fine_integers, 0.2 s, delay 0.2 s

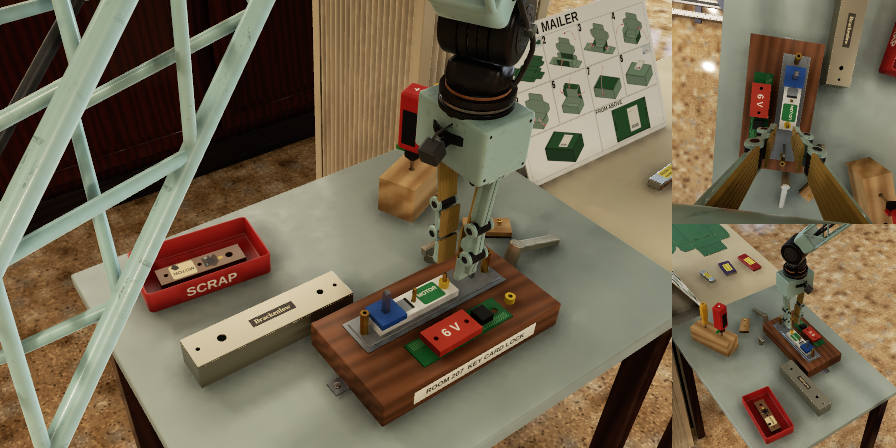R 778 376 124, 1 0 -100, -3 100 0, 30. Base. Camera 241 -161 778, 42 66 -63, 84 -54 0
77841,37620,12447,-464,31336,34,3030,0,0,0

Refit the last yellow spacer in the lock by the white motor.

83493,32773,12039,-459,31383,23,3030,-3,-15,2
